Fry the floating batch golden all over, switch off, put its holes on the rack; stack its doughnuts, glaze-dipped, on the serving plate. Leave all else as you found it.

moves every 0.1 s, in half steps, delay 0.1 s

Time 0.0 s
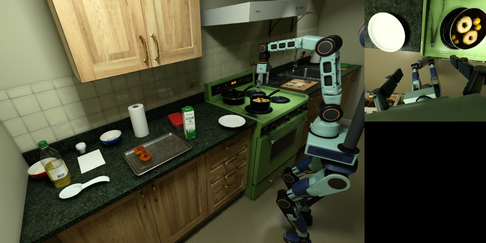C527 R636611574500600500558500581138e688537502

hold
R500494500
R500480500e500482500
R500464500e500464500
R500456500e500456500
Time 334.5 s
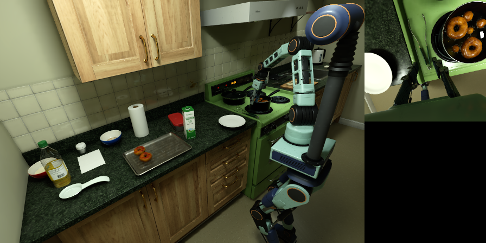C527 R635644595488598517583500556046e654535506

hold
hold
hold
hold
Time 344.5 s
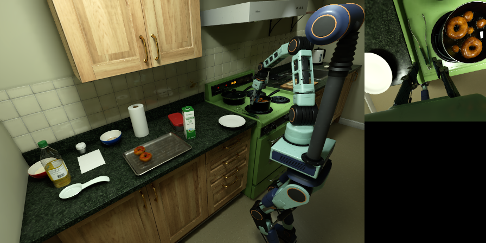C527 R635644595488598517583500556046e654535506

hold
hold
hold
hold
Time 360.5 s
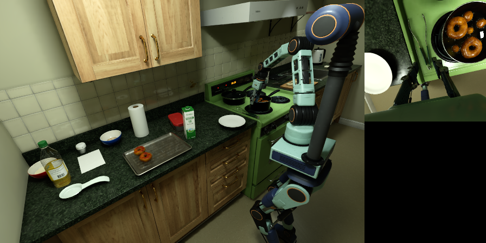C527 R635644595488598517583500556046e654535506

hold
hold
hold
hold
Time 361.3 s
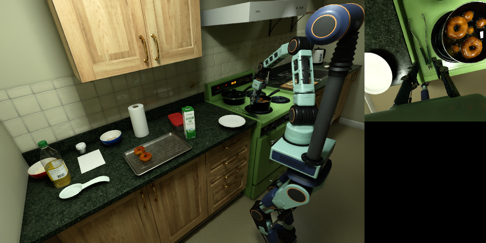C527 R635644595488598517583500556046e654535506

hold
hold
hold
hold
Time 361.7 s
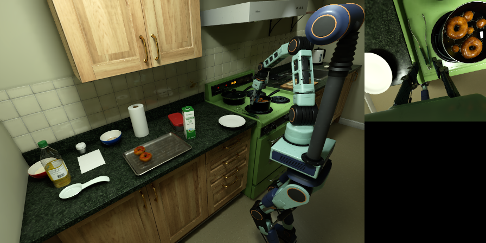C527 R635644595488598517583500556046e654535506

hold
hold
hold
hold
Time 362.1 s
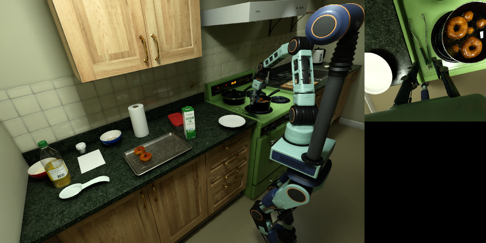C527 R635644595488598517583500556046e654535506

hold
hold
hold
hold
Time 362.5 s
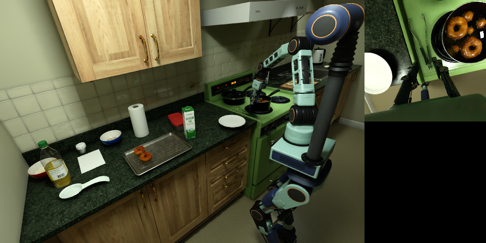C527 R635644595488598517583500556046e654535506

hold
hold
hold
hold
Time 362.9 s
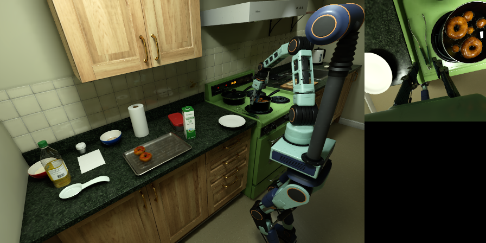C527 R635644595488598517583500556046e654535506

hold
hold
hold
hold
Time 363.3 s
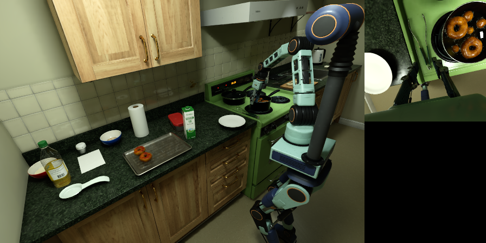C527 R635644595488598517583500556046e654535506

hold
hold
hold
hold
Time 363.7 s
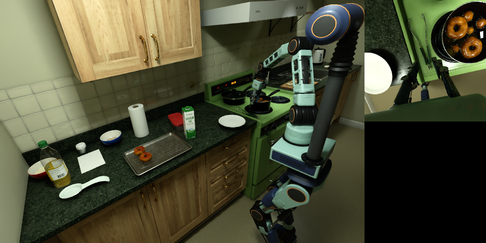C527 R635644595488598517583500556046e654535506

hold
hold
hold
hold
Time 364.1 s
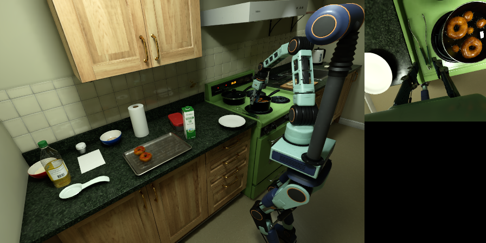C527 R635644595488598517583500556046e654535506

hold
hold
hold
hold
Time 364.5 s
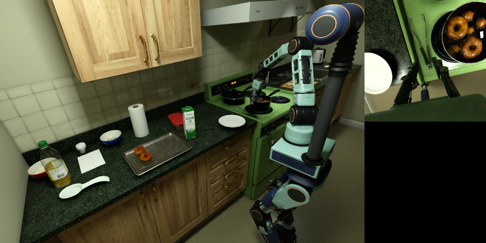C527 R635644595488598517583500556046e654535506

hold
hold
hold
hold
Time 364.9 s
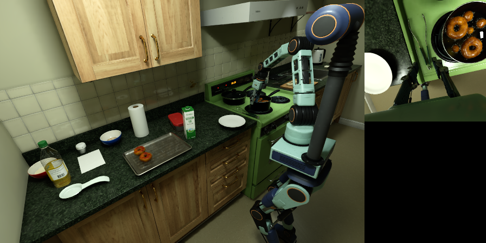C527 R635644595488598517583500556046e654535506

hold
hold
hold
hold
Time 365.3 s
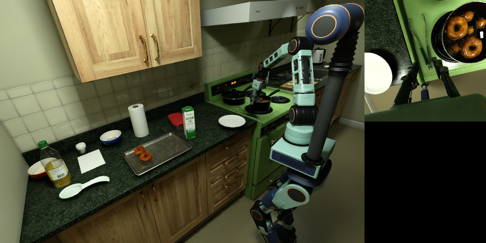C527 R635644595488598517583500556046e654535506

hold
hold
hold
hold
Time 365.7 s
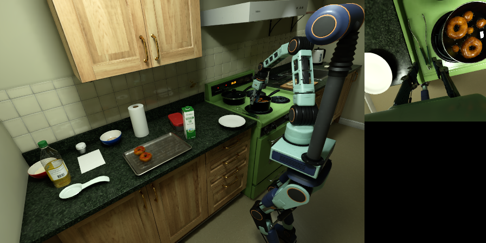C527 R635644595488598517583500556046e654535506

hold
hold
hold
hold
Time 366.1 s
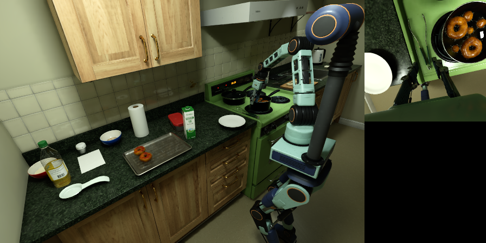C527 R635644595488598517583500556046e654535506

hold
hold
hold
hold
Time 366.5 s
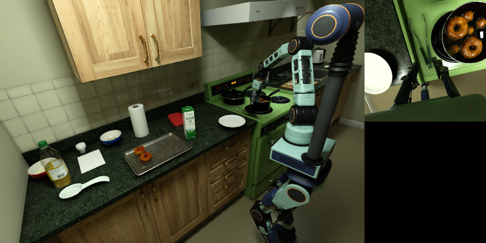C527 R635644595488598517583500556046e654535506

hold
hold
hold
hold
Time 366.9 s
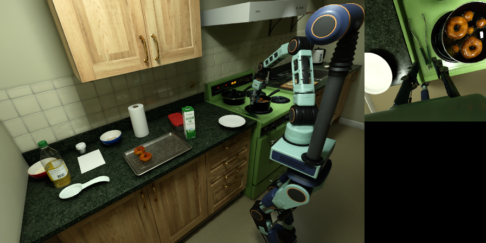C527 R635644595488598517583500556046e654535506

hold
hold
hold
hold
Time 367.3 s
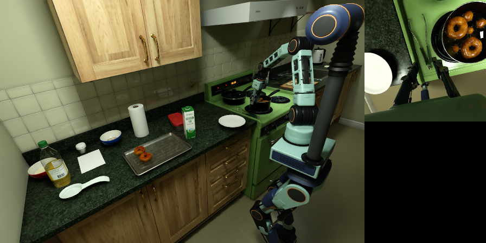C527 R635644595488598517583500556046e654535506

hold
hold
hold
hold
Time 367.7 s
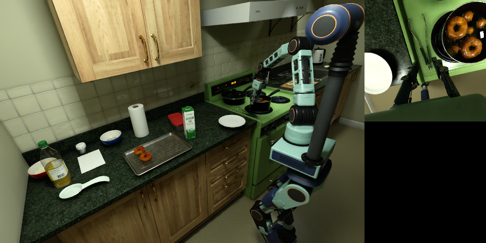C527 R635644595488598517583500556046e654535506

hold
hold
hold
hold
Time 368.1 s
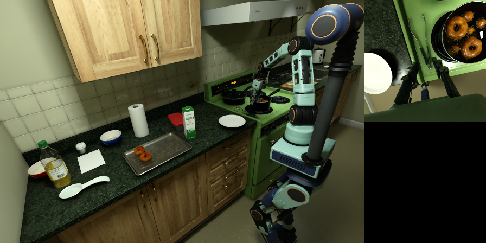C527 R635644595488598517583500556046e654535506

hold
hold
hold
hold
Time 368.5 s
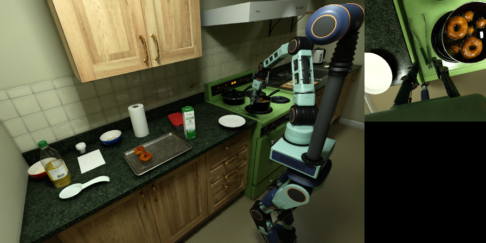C527 R635644595488598517583500556046e654535506

hold
hold
hold
hold
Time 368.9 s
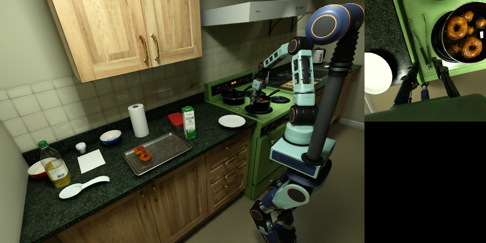C527 R635644595488598517583500556046e654535506

hold
hold
hold
hold
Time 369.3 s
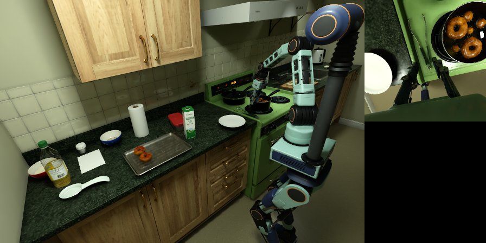C527 R635644595488598517583500556046e654535506

hold
hold
hold
hold
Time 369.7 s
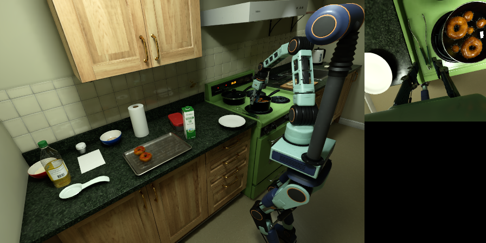C527 R635644595488598517583500556046e654535506

hold
hold
hold
hold
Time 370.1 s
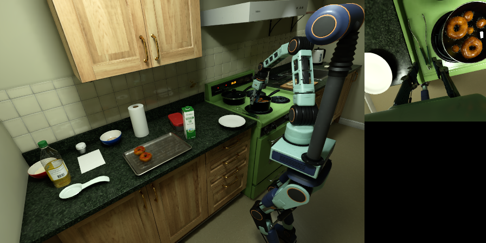C527 R635644595488598517583500556046e654535506

hold
hold
hold
hold
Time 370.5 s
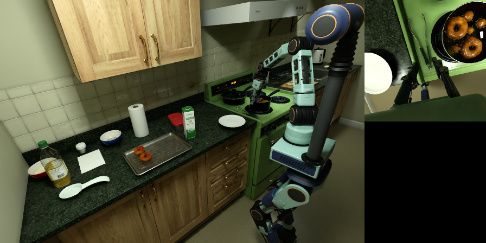C527 R635644595488598517583500556046e654535506

hold
hold
hold
hold
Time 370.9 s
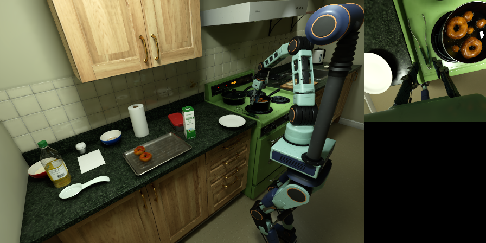C527 R635644595488598517583500556046e654535506

hold
hold
hold
hold
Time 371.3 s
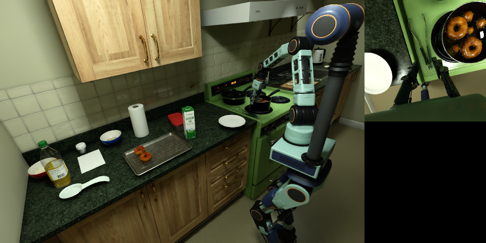C527 R635644595488598517583500556046e654535506

hold
hold
hold
hold
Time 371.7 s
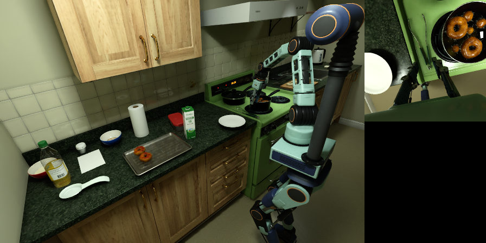C527 R635644595488598517583500556046e654535506

hold
hold
hold
hold
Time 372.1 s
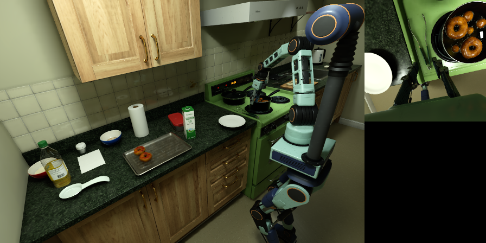C527 R635644595488598517583500556046e654535506

hold
hold
hold
hold
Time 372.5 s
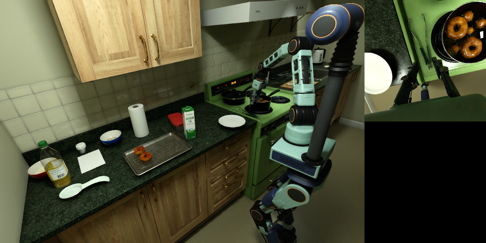C527 R635644595488598517583500556046e654535506

hold
hold
hold
hold
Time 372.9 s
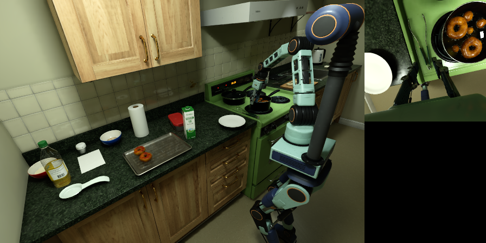C527 R635644595488598517583500556046e654535506

hold
hold
hold
hold
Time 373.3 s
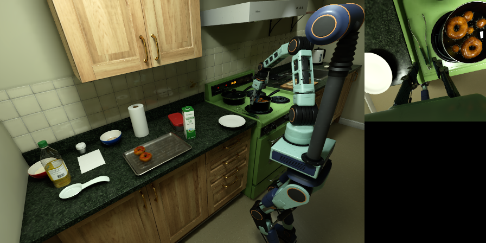C527 R635644595488598517583500556046e654535506

hold
hold
hold
hold
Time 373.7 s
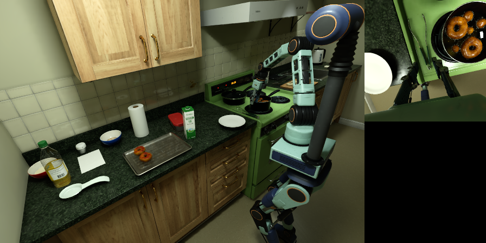C527 R635644595488598517583500556046e654535506

hold
hold
hold
hold
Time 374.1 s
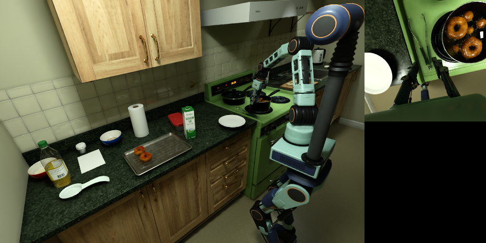C527 R635644595488598517583500556046e654535506

hold
hold
hold
hold
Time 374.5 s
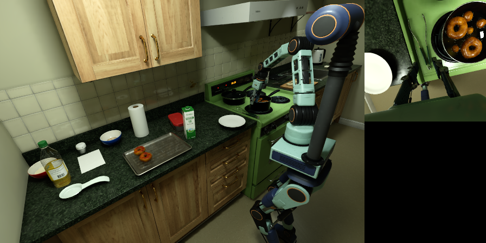C527 R635644595488598517583500556046e654535506

hold
hold
hold
hold
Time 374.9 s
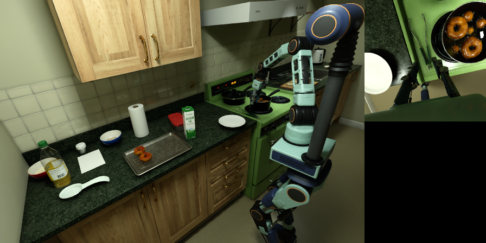C527 R635644595488598517583500556046e654535506

hold
hold
hold
hold
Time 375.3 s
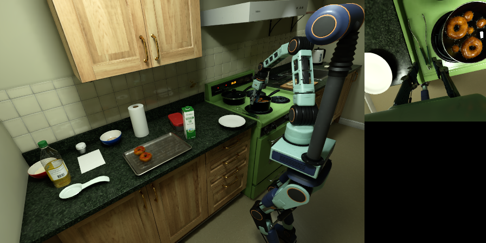C527 R635644595488598517583500556046e654535506

hold
hold
hold
hold
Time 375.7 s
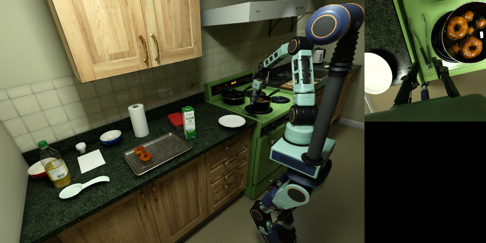C527 R635644595488598517583500556046e654535506

hold
hold
hold
hold
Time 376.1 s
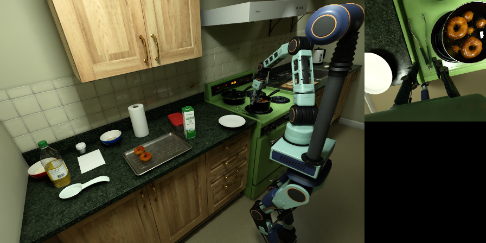C527 R635644595488598517583500556046e654535506

hold
hold
hold
hold
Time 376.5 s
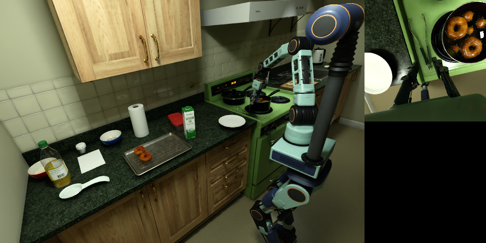C527 R635644595488598517583500556046e654535506

hold
hold
hold
hold
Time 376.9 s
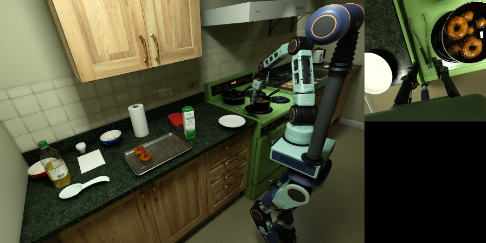C527 R635644595488598517583500556046e654535506

hold
hold
hold
hold
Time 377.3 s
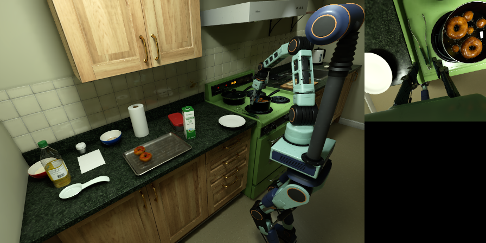C527 R635644595488598517583500556046e654535506

hold
hold
hold
hold
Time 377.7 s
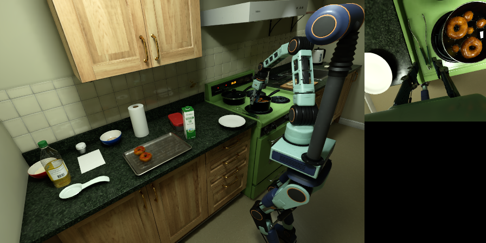C527 R635644595488598517583500556046e654535506

hold
hold
hold
hold
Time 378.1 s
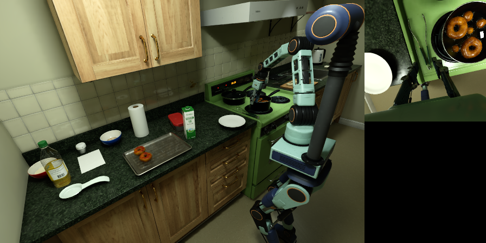C527 R635644595488598517583500556046e654535506

hold
hold
hold
hold
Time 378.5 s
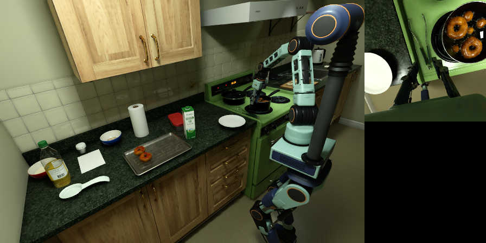C527 R635644595488598517583500556046e654535506

hold
hold
hold
hold
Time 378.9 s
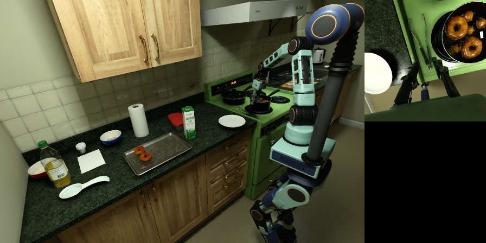C527 R635644595488598517583500556046e654535506

hold
hold
hold
hold
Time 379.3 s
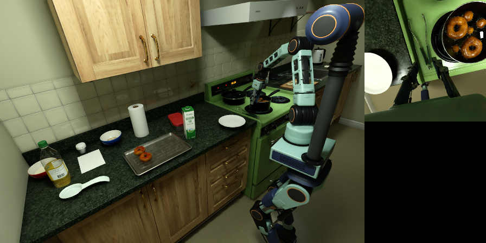C527 R635644595488598517583500556046e654535506

hold
hold
hold
hold
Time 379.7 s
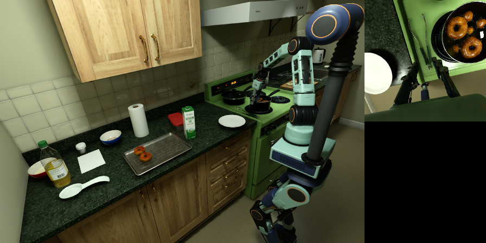C527 R635644595488598517583500556046e654535506

hold
hold
hold
hold
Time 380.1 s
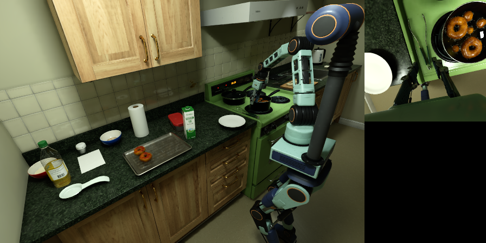C527 R635644595488598517583500556046e654535506

hold
hold
hold
hold
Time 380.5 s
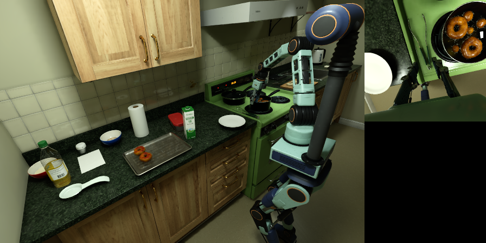C527 R635644595488598517583500556046e654535506

hold
hold
hold
hold
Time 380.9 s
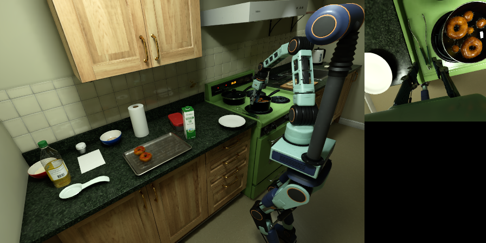C527 R635644595488598517583500556046e654535506

hold
hold
hold
hold
